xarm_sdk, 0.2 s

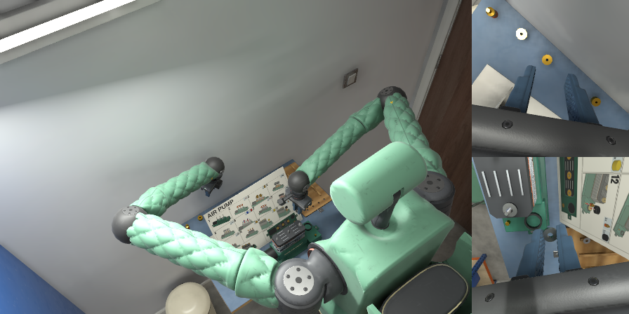R 493 -92 170, 1 0 -100, 99 17 1, 16. L 801 174 190, 22 13 -97, 48 -88 0, 37. Base. Camera -205 496 1636, 58 -28 -76, -53 -84 -10
right.set_servo_cartesian([493.4, -92.5, 170.3, 179.7, 0.1, 99.8])
right.set_gripper_position(125)
left.set_servo_cartesian([800.9, 173.6, 189.6, -179.7, -14.9, 28.9])
left.set_gripper_position(286)
base.move(0.0, 0.0, 0.0)

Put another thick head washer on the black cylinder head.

right.set_servo_cartesian([469.5, -48.9, 180.0, 179.8, 0.1, 95.3])
right.set_gripper_position(107)
left.set_servo_cartesian([803.0, 176.9, 135.8, -180.2, -16.0, 29.8])
base.move(0.0, 0.1, 0.0)
